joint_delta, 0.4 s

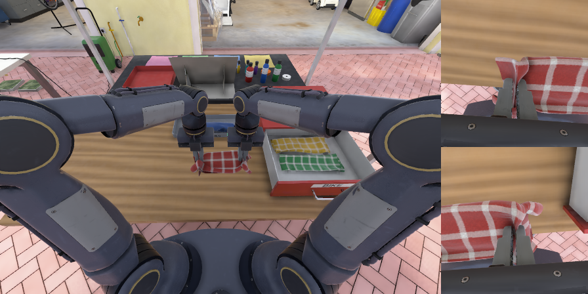R joints -30 23 -3 100 -14 73 33, 382 -78 212, -12 0 -99, 2 -100 0, 4. L joints -33 23 -7 100 -12 73 34, 380 76 212, -12 0 -99, 1 -100 0, 5. Torso joints 465. Base. Head 0 52. Camera 47 0 693, 62 0 -78, 0 -100 0

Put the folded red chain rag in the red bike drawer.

R500500500500499501501502 L500500500500499501499495 B500372499
